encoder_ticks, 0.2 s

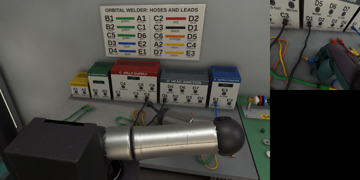R joints 80 84 62 114 -142 33 103, 523 -137 -4, 20 35 -91, 88 -47 1, 0, tips 18 36 106, 18 57 108, 6 43 74, -10 40 66, -22 39 60. Torso joints 688. Base. Camera -348 -221 761, 83 20 -53, 21 -98 -5
2961,3002,2758,3351,434,2423,3224,0,18,36,106,18,57,108,6,43,74,-10,40,66,-22,39,60,688,0,0,2048

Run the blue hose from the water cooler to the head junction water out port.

2961,3005,2756,3350,433,2423,3224,0,17,35,105,18,56,107,6,43,75,-10,40,65,-21,39,60,688,0,0,2048
